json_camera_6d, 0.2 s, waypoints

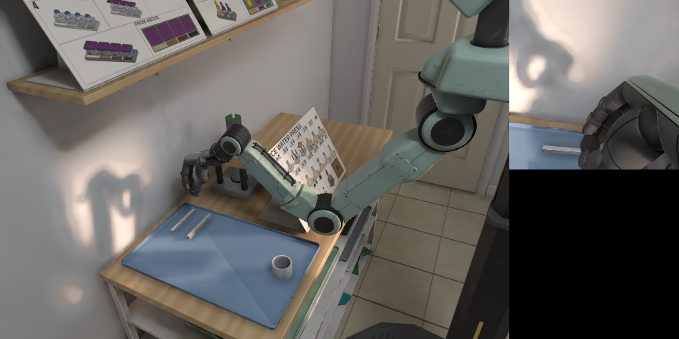R -197 60 1240, -22 86 45, -64 -48 60, 20, tips 19 35 149, 31 74 150, 8 74 150, -13 52 68. Base. Camera 877, -6 -84 -53
{"arm": {"position": [-0.197, 0.060, 1.240], "rotation": [-0.737, 0.155, -0.658, -0.639, -0.478, 0.603], "gripper": 0.020, "thumb": [0.019, 0.035, 0.149], "index": [0.031, 0.074, 0.150], "middle": [0.008, 0.074, 0.150], "ring": [-0.013, 0.052, 0.068]}, "base": [0.000, 0.000, 0.000]}

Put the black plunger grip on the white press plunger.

{"arm": {"position": [-0.183, 0.011, 1.254], "rotation": [-0.735, 0.164, -0.658, -0.641, -0.483, 0.596], "gripper": 0.005, "thumb": [0.020, 0.043, 0.147], "index": [0.030, 0.068, 0.149], "middle": [0.008, 0.071, 0.149], "ring": [-0.013, 0.052, 0.068]}, "base": [0.000, 0.000, 0.000]}
